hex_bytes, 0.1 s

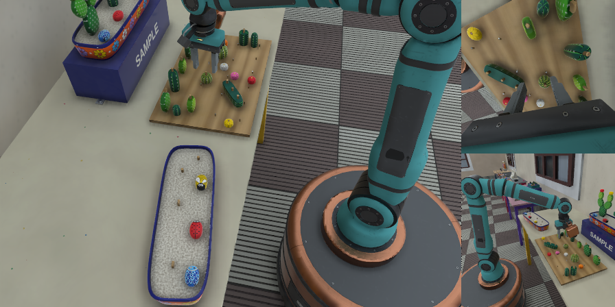R -77 723 913, -1 100 -1, -94 0 35, 49. Camera 1583, 0 78 62, 100 0 0

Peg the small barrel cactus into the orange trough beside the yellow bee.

7BC81885B7FE7FB80F8EB
